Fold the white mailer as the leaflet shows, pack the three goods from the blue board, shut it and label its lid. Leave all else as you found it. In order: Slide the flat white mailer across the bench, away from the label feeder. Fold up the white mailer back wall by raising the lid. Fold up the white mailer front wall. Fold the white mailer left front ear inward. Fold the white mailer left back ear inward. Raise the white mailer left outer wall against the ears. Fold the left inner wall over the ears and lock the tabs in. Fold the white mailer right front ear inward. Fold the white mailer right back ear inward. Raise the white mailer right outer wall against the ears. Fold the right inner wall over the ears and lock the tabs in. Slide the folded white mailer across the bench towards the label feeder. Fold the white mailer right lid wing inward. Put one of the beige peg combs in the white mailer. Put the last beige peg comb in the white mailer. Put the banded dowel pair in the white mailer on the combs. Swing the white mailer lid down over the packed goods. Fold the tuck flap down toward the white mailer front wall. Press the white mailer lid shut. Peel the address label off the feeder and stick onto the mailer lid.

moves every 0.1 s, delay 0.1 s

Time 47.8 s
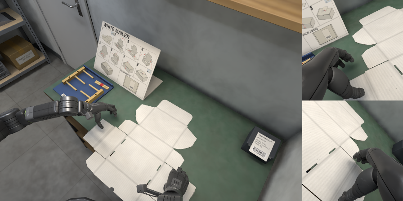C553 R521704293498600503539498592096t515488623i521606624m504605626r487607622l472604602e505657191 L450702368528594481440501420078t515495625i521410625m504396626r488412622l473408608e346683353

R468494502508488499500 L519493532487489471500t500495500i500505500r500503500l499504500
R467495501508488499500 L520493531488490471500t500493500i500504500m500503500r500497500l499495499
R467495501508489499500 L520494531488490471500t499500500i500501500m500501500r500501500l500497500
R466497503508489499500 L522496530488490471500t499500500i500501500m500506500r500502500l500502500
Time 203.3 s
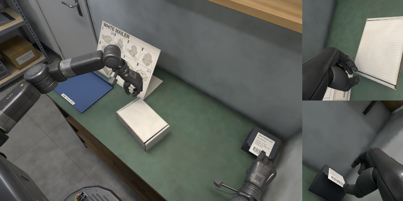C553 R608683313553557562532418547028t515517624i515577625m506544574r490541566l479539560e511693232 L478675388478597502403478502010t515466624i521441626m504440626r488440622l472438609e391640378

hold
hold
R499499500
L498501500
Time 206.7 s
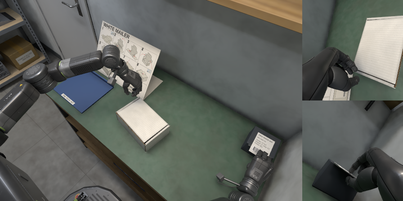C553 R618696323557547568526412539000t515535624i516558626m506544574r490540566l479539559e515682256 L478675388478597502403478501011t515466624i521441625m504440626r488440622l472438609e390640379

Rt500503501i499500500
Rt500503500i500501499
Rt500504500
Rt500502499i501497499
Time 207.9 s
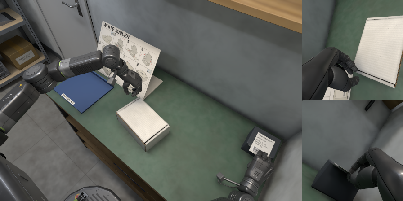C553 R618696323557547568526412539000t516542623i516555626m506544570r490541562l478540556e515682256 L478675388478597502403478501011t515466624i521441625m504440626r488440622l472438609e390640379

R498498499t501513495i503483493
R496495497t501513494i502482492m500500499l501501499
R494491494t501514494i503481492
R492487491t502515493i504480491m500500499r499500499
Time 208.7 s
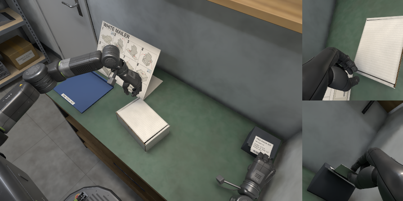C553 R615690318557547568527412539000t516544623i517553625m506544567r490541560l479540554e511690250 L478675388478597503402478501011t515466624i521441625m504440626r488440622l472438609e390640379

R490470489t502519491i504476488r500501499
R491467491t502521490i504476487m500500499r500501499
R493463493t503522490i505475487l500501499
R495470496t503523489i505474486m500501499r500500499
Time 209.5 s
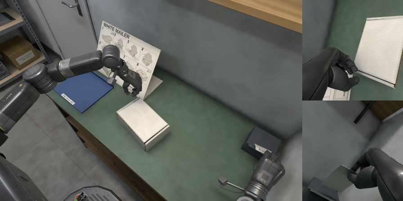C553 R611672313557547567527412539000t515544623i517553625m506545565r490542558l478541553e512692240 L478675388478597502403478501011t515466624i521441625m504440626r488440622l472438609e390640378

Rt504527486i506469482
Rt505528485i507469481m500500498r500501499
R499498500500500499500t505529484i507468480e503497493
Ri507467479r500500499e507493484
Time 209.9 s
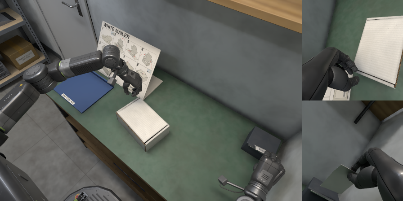C553 R611672314557547568526412539000t516544623i517553625m507545564r490543557l478541552e512692240 L478675388478597502403478501011t515466624i521441625m504440626r488440622l472438609e390640378

Re509490478
R498498499e508489479
Re508489482
Re507489484
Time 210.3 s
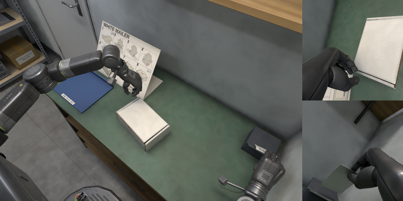C553 R611672314557547568526412539000t516544623i517553625m507545563r490543557l478541552e514689232 L478675388478597503403478501011t515466624i521441625m504440626r488440622l472438609e390640379

R497498501e507489485
R482496506501501500500e504491475
R460494514502502500500e504484461
R441495521503502499500e507473455
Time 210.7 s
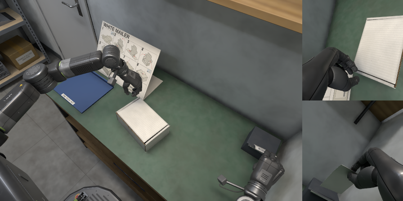C553 R609671314557547567526412539000t516544623i517553625m507545563r490543557l478541552e517685224 L478675388478597502403478501011t515466624i521441625m504440626r488440622l472438609e390640379

R435496522503503499500e508470466
R433499523502503500500e505481482
R433498524502504501500
R433498524502504500500
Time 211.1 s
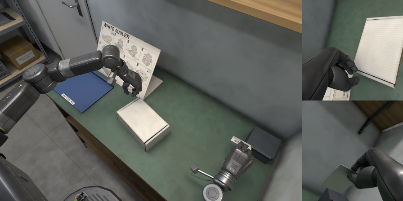C553 R585670323561543567527410534000t516544623i517553625m507545563r490543557l478541552e519675210 L478675388478597502403478501011t515466624i521441625m504440626r488440622l472438609e390640379

R432497524503503500500
R433496524503503499500e494523522
R434496524503503499500e490530529
R433496524503504500500e487532535
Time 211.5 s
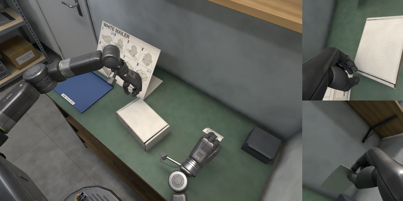C553 R559670332564541565529409530000t516544623i517553625m507545563r490543557l478541552e519679214 L478675388478597502403478501011t515466624i521441625m504440626r488440622l472438609e390640379

R434495523503504500500e485531540
R434495523502503499500
R434497524502503499500
R433496524503503500500
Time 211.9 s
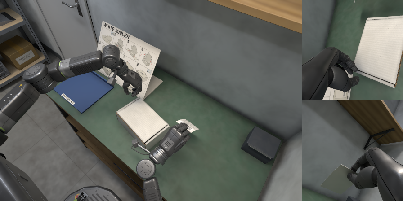C553 R533668341567539563530408525000t516544623i517553625m507545563r490543557l478541552e513692230 L478675388478597502403478501011t515466624i521441625m504440626r488440622l472438609e390640378

R433496524503504500500
R433496524503504499500 L499499500
R432497524503503499500 L499499500500501500500
R441503520502503500500e463512541 L499499500
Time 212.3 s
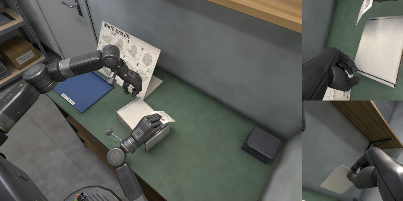C553 R507667351571536561530407520000t516544623i517553625m507545563r490543557l478541552e500702251 L478675389478597502403478501011t515466624i521441625m504440626r488440622l472438609e390640378

R461515513502502500500e479505523
R481519506e492502508
R494513501t506529484i508466478m500500499l500501499
hold
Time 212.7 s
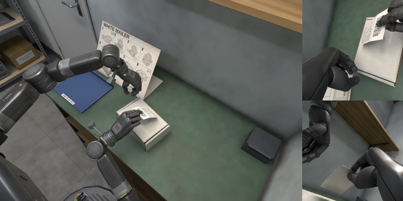C553 R490672357573534560530406516000t516544623i517553625m507545563r490543557l478541552e489705262 L477675389478597503403478502011t515466624i521441625m504440626r488440622l472438609e390640378

hold
hold
hold
hold
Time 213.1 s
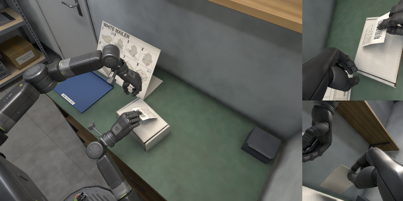C553 R489673357572534560531406516000t516544623i517552625m507545563r490543556l478542551e489706262 L478675389478597503403478502011t515466624i521441625m504440626r488440622l472438609e390640378

R501500499
R502500499 L501499499
hold
L500498498
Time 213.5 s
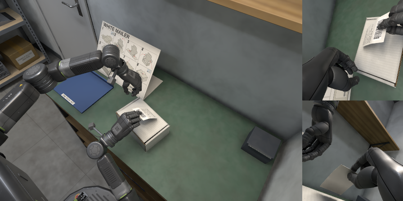C553 R490673357572534560531406516000t516544623i517552625m507545563r490543556l478542551e489706261 L478675389478597503403478502011t515466624i521441625m504440626r488440622l472438609e391640378

hold
hold
R498510498
R497520496 L501500497
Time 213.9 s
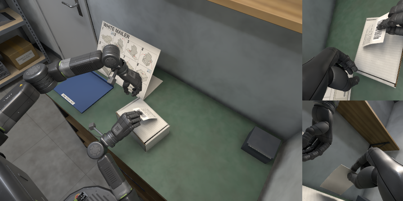C553 R490673357572534560531406516000t516544623i517552625m507545563r490543556l478542551e489706261 L478675389478597503403478502011t515466624i521441625m504440626r488440622l472438609e391640378

R495522494 L509503489
R494514493 L519507479
R494510494 L526509472
R495508495 L529510470
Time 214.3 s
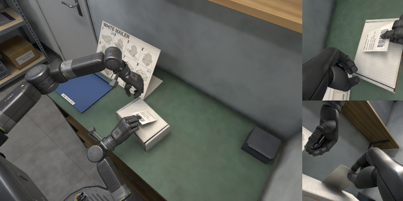C553 R488680355572534560531406516000t516544623i517552625m507545563r490543556l478542551e488708258 L481676385478597503403478502011t515466624i521441625m504440626r488440622l472438609e394641377

R496507495 L529510470e525501486
R496506496499500501500 L527512471e524501486
R497506497496500503500 L522514474
R497506498494500506500 L517517477
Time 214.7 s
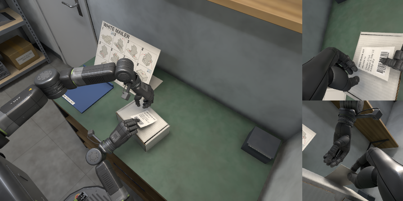C553 R487684354572534560531406517000t516544623i517552625m507545563r490543556l478542551e487709256 L493681374477597503403477502011t515466624i521441625m504440626r488440622l472438609e403641372

R498503498494500506500 L510518484
R498502499495500505500 L506518490
R498501499497500503500 L503517495
R498500500498500502500 L501515498
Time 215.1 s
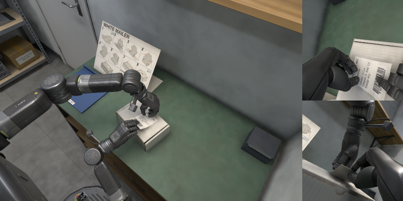C553 R486686353569544557538410524000t516544623i517552625m507545563r490543556l478542551e485710256 L498688367478597503403477502011t515466624i521441625m504440626r488440622l472438609e408645369

L498511499
hold
L496509500i501494502
Li501493503m500497501
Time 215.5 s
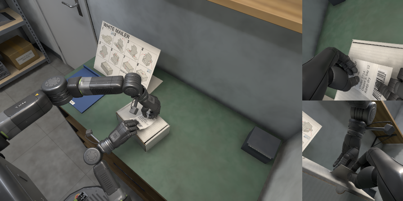C553 R486687353569547556539412525000t516544623i517552625m507545563r490543556l478542551e484710257 L499690366479598503402479502007t515466624i520445624m504443625r488440622l472438609e408647368

Li501492503m500496501
Li501491503
L496509499500500502500i501490503m499496501
Li501489504m499496502
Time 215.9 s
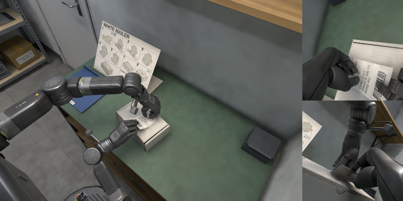C553 R486687353569547556539412525000t516544623i517552625m507545563r490543556l478542551e484710257 L499690367479598502402479502007t515466624i521445624m504442624r488440622l472438609e409647368

Li501488504
R499499500 Li501487504
Rt506528485 Li501486504
Li501486504m500496502
Li501485504
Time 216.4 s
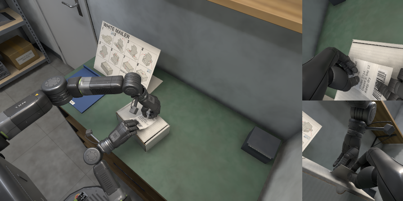C553 R486687353569546556539412525000t516544623i517552625m507545563r490543556l478542551e484710257 L499690366479598502402479502008t515466624i521445624m504441625r488440622l472438609e409647368

R499498500t503515494i504481491 Li501484504
R499497500t500501500i500499500 Li501483504
R499495500t500499500i500501500 Li501482504
R500495500t500499500i500502500
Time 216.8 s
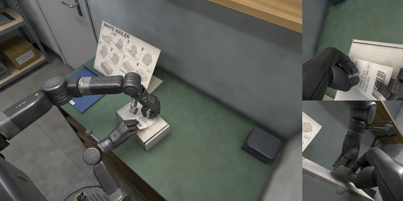C553 R485686353569546556539412525000t515543623i516554625m507545563r490543556l478542551e484710257 L499690366479598502402479502009t515466624i521445625m504440625r488440622l472438609e408646368

R498496499t501498499i500502499e502498503 Li502481504
R496497496i500503500 Li502480503
R493497494t501494499i499506500m500499504r500499502l501498502 Lm501497502
R491496492500500500500t500494500i499506501r500498506l500499502 L497510499i502479504
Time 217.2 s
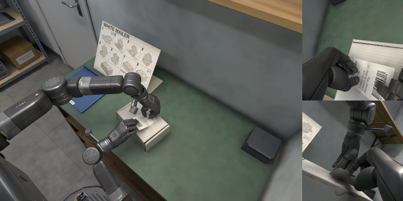C553 R485685353569547556539412526000t515536624i516556625m507545563r490543556l478542551e485710258 L499690367479598502402479502009t515466624i521444624m504441625r488440622l472438609e408646369

R489496492t500495500m500499508r500499505l500499504 Li501479504
R490496492m500500505r500499503l500499503 Li501477505
R489497491t500500499i500501500m500500504r500500502l501498505 Lm499495502
R485496488t500502499m500500502r500500502l501499504 Li501477504
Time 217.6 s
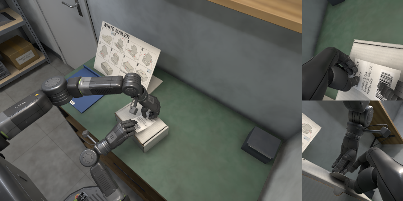C553 R482685350569547556539412525009t516528625i516561626m507544570r490541562l478540556e484711257 L499690366479598502402479502009t515466624i521443624m505441625r488440622l472438609e408647369

R486496489t499503499m500500502r500500503l501499504 Li500476504m499495502
Rm500500502
Rt499503499m499500502r500500502
Lm500499501
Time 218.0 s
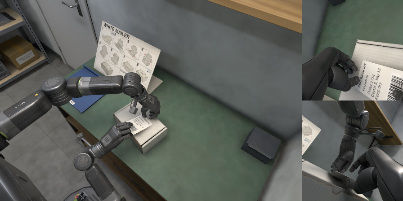C553 R478684347569546556539412525007t515531624i516562625m507544573r490541565l479539559e482712256 L499690366479598502402479502013t515466624i521439626m504438626r488440622l472438609e408647368

Rt500502500m500500501r500499501
Rm500500501 Li501481503m500501500
hold
R502501501t500500501 Li501482503
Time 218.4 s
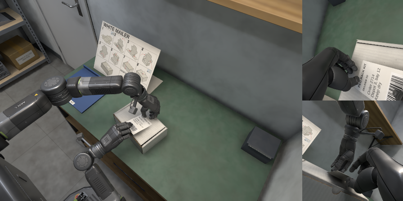C553 R478684347569547556539412525005t515533624i516562625m506543574r490540566l479539560e482712256 L499690366479598502402479502013t515466624i521439626m504438627r488440622l472438609e408647369

R503501501 Lm500501499
Lm500502499
Li501482503
R501500501t501500500 Li501483503
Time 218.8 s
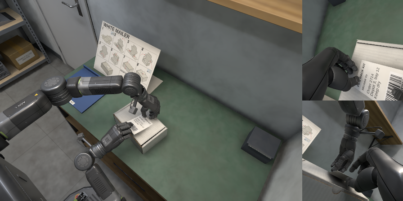C553 R479684347569547556539412525005t515532625i516562625m506543574r490540566l479539560e482712256 L499690366480598502402479502012t515466624i521439626m504440626r488440622l472438609e408647369

hold
Rt501501500i500498500 L498510501
Rt500501500i500495500 L497503502
L496494502
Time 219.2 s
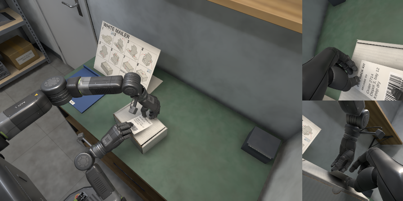C553 R479684348569547556539412525004t515533625i516561626m506543574r490540566l479539560e482712256 L499690366479598502402479502011t515466624i521439626m504440626r488440622l472438609e408647369

Ri501495500 L482490509i500485502
Ri501495500 L464491518i500491501e464495522
Ri501495500 L449494524i499509499
Rt500503499i500496499 L446496524i500515498
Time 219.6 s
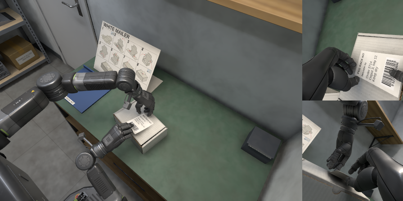C553 R480684348568547556540412526001t515533625i517555626m506543574r490540566l479539560e482712256 L490687371478597503403478502019t515466624i521424629m504440626r488440622l472438609e402645373

Rt501514496i502489495m500500498r500500499l500501499 L461501516i500515497
Rt502526490i504478488m500500497r500500497l501500497 L482506508
Rt504534482i506471480m500500497 L497511501
Rt504532483i506471481m500500497r500500497l501500497 L501511499
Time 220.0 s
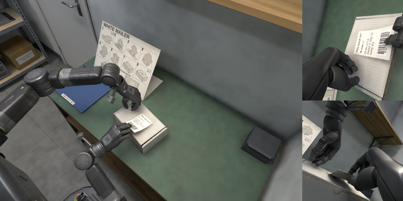C553 R479684348569547556539412526000t515539623i518549624m506544572r490540564l479539558e482712256 L477688377478598502402478502011t515466625i521440626m504441626r488440622l472438609e387647379

R505493502i506470481m500500497r500500497l501500497 L500508499
R509484507t505530484m500500497 L498506499
R512480511m500500497r500500497l500500498
R512482511m500500497r500500497l500500498e509490512 Li500497501
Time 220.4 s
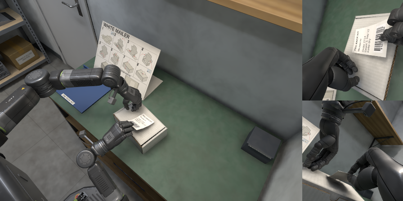C553 R482681350569547556539412525000t514540623i517549624m506544568r491540561l480539555e483711258 L477690377479598503402479502009t515466624i521443625m504441625r488440622l472438609e387648379

R510485509 L498505499
R507487506m500500497r500501498l500501498 Li500496502
R503491503
R501495501 Li500495502
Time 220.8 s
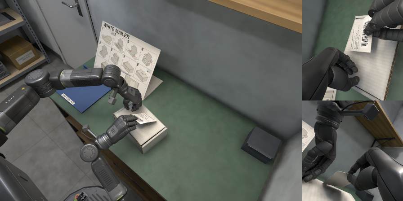C553 R485675353569547556539412526000t514540623i517549624m506544565r491540558l479540552e486708262 L477690377479598502402479502009t515466625i521443625m504441625r488440622l472438609e387648379

Rt506530484m500501498r499501499l500501499 Li500494502
hold
Li500493502
Rr500502499l500501499
Li500492502
R499499498
R498499498 Li501491502
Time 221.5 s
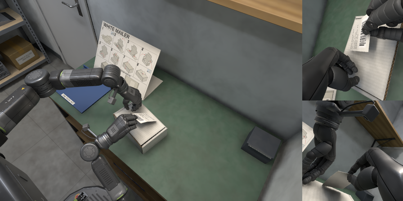C553 R486675353569547556539412526000t515540623i517549624m506545563r490542556l478542551e486708262 L477690377479598502402479502009t515466625i521443625m504441625r488440622l472438609e387648379

hold
Li501491502
Li501491502
Li500490502
R501498500501500501500
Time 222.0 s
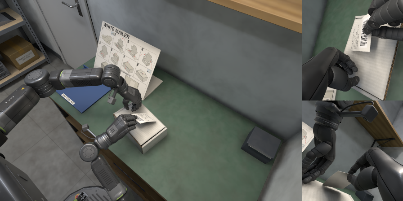C553 R485675353569547556539412526000t515540623i517549624m506545563r490543556l478542550e486708262 L477690377479598502402479502010t515466625i521442625m504441625r488440622l472438609e387648379

R503495501504502504500
R505493502507504506500
R506492502509505507500 Li501490503
R506496503508505507500t507530484
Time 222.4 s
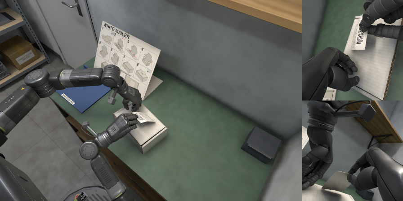C553 R486673354568547556545413518000t515540623i517549624m506545563r490543556l478542550e484708264 L477690377479598502402479502010t515466625i521442624m504441625r488440622l472438609e387648379

R505504503505503505500 Li501489503
R503512502 L499503499
R499517497501501500500 L500497498
R495518494 L504490496
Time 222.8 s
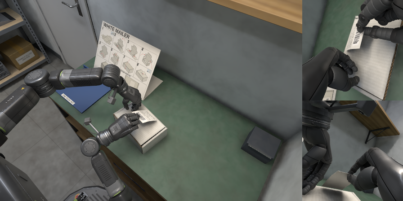C553 R488675355567547557551414511000t515540623i517549624m506545563r490543556l478542550e482709265 L477690377478598502402478502010t515466625i521441625m504441625r488440622l472438609e387648379

R491519491500500500500 L517483489
R491518491 L530481482i500502500
R493515492e499503491 L539487475i499508499
R497511495 L539498473i499509498
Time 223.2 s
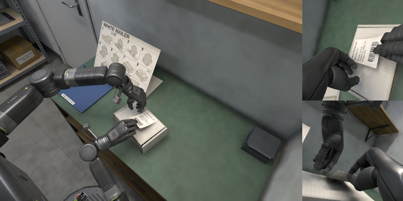C553 R485683352567547557551414511000t515540623i517549624m506545563r490543556l478542550e480712260 L485684373478597502403478502014t515466624i522433627m504441625r488440622l472438609e394645377

R498507497 L530508476
R498505498 L519512482
L507508491
hold
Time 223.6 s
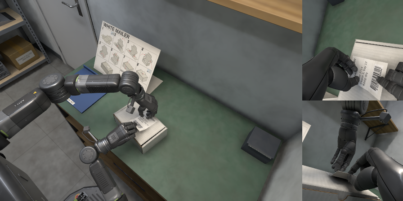C553 R484686351567547557551414511000t515540623i517549624m506545563r490543556l478542550e480712258 L496687364477597502403477502011t515466624i521441625m504441625r488440622l472438609e406645370

L499499499
hold
hold
hold
R499498500t508531483
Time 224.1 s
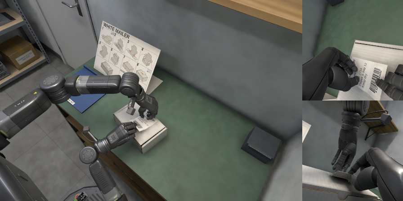C553 R484686351567547557551414511000t515540623i517549624m506545563r490543556l478542550e480712258 L496688364478597502403478502010t515466624i521441625m504441625r488440622l472438609e406645370

hold
hold
hold
Rt505521491i504480489 L500503501
Rt501505498i501495498 L501507503
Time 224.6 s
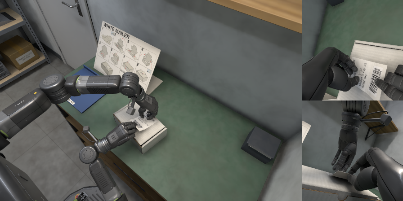C553 R484686351567547557551414511000t515540623i517549624m506545563r490543556l478542550e479712258 L496688364478597502403478502010t515466624i521441625m504441625r488440622l472438609e406645370

Rt500499500i500501500 L501512502e502504499
Rt500499500i500501500 L500513501e500504500
Rt500498500i499502500 L498512500
Rt500498500i499502500
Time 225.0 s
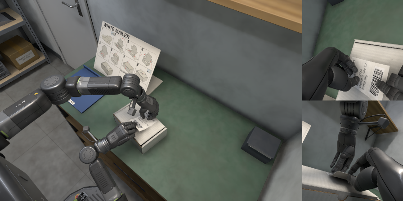C553 R484686351567547557551414511000t515538623i517550624m506545563r490543556l478542550e479712258 L497690364479598502402478502008t515466624i521444624m504441625r488440622l472438609e407646370

R499499500t500495500i499508500m500500502r500499502l500499501 Li501494502
Rt501493501i499509501m500497504r500497503l501498505 Lm500497501
Rt501493501i499508501m500499507r500498506l500499504 Li501492503
Rt501494501i499505501m500500504r500499504l501498504 Li501491503
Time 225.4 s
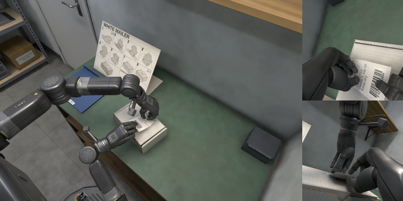C553 R484686351567547557551414511001t514534623i516556624m506544565r490541558l478541552e479712259 L497691364479598502402479502007t515466625i521445623m504443624r488440622l472438609e407647370

Rm500500503r500500503l500499504 Li501490504m500496502
Rt502497501m500500502r500500502l501499504 Li501489504m500496502
Rm500500502r500500502 Lm500496502
R499499500m500500502r500500502 Li500488504
